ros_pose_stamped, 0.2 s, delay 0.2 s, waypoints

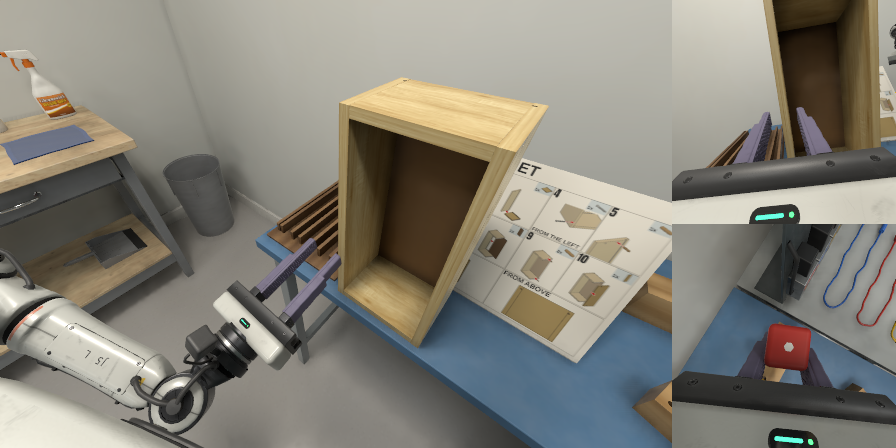R 600 -597 165, 4 -42 -91, -100 -3 -3, 42. L 414 144 168, 92 -35 18, -36 -93 0, 44. Base. Camera 149 27 503, 70 24 -68, 33 -94 0
right_pose: {position: {x: 0.6004, y: -0.5969, z: 0.1647}, orientation: {x: 0.698, y: -0.684, z: 0.163, w: 0.139}}
right_gripper: {position: 0.0417}
left_pose: {position: {x: 0.4140, y: 0.1444, z: 0.1685}, orientation: {x: 0.630, y: -0.117, z: 0.755, w: 0.138}}
left_gripper: {position: 0.0439}
base: {forward: 0.0000, left: 0.0000, turn_left: 0.000}

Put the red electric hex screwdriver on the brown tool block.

right_pose: {position: {x: 0.6009, y: -0.5968, z: 0.1612}, orientation: {x: 0.697, y: -0.684, z: 0.164, w: 0.135}}
right_gripper: {position: 0.0318}
left_pose: {position: {x: 0.4143, y: 0.1456, z: 0.1691}, orientation: {x: 0.631, y: -0.116, z: 0.755, w: 0.138}}
base: {forward: 0.0007, left: 0.0000, turn_left: 0.000}
